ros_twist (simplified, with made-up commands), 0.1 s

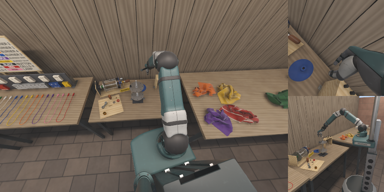R 748 -84 252, 4 -5 -100, 100 -8 4, 12, tips 15 27 124, 15 67 125, 7 43 74. Camera 10 154 926, 56 -15 -82, -26 -96 0

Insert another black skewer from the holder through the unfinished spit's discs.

twist: {linear: {x: 0.017, y: -0.224, z: -0.051}, angular: {x: -0.16, y: 0.02, z: -0.12}}
gripper: {position: 0.012}
thumb: {thumb_x: 0.000, thumb_y: 0.000, thumb_z: 0.000}
index: {index_x: 0.000, index_y: 0.000, index_z: 0.000}
middle: {middle_x: 0.000, middle_y: 0.000, middle_z: 0.000}
